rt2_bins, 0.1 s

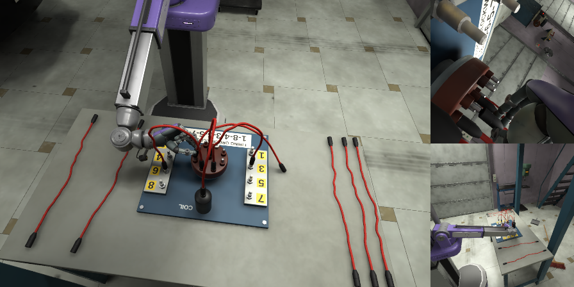R 740 237 143, 44 90 -6, -90 44 0, 8, tips 14 36 122, 24 60 122, 7 58 123, -8 28 64, -17 31 56. Base. Camera 1181 342 823, -57 -5 -82, -12 99 2

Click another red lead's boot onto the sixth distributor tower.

0 129 128 126 128 128 128 255 128 128 128 128 128 128 128 128 128 128 128 128 128 128 128 128 128 128
